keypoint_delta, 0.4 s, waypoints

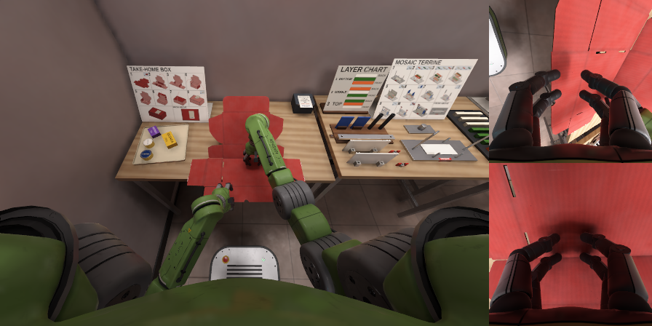R 51 700 459, 0 100 -1, -100 0 0, 30, tips 18 -23 147, 18 23 147, -18 23 146, -18 -23 146. L -74 680 266, 13 85 52, -11 -51 86, 30, tips 19 23 147, 18 -23 146, -18 -23 147, -18 23 147. Base. Head 0 57. Camera 726, 0 84 54, 100 0 0

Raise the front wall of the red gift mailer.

R500502500504499502495500502t500500500i500500500m500499500r500500500 L523544473476486514465495518t500501500m500499500r500500500 B500500500
